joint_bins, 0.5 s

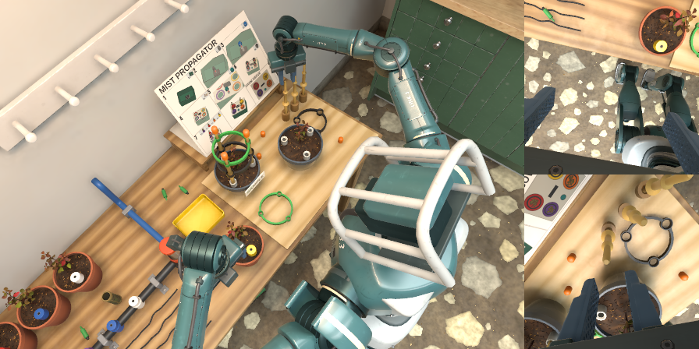R joints 113 36 -123 58 -64 85 -130, 587 -332 261, -1 0 -100, -57 -82 0, 28. L joints 134 69 -89 122 129 -115 63, 279 281 422, 0 0 -100, 0 -100 0, 110. Torso joints 425. Base. Camera 65 314 1258, 33 -29 -90, -77 -64 -7

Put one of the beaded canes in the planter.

127 127 128 126 128 128 127 65 128 128 128 128 128 128 128 255 128 128 128 128
